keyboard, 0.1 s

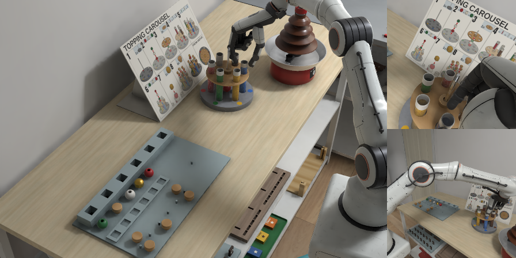R 183 1134 1681, -7 96 -27, -96 0 27, 21, tips 22 37 177, 22 96 178, 9 62 101, -14 58 91, -31 56 81. Base. Camera 1290, 0 66 76, 100 0 0

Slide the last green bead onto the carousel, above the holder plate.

> d3 r8 s2 i1 q2 j1 x1
